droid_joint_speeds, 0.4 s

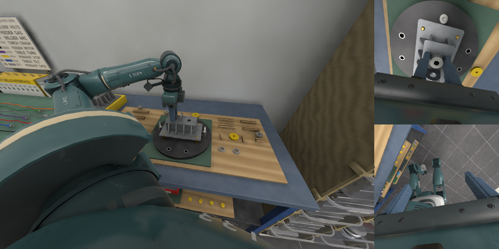R joints 124 46 -74 112 -49 115 -101, 303 -180 344, 0 0 -100, 0 -100 0, 110. L joints 89 93 -78 119 -84 101 -23, 322 424 129, -2 1 -100, 77 64 -1, 29. Torso joints 353. Base. Head 49 40. Camera 85 64 441, 50 58 -64, 76 -65 0

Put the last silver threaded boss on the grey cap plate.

[0.00, 0.00, 0.00, 0.00, 0.00, 0.00, 0.00, 0.00, 0.03, -0.01, 0.04, -0.01, 0.03, 0.05, 0.01, 0.69, 0.000, 0.000, 0.000, 0.000, 0.00, 0.00]
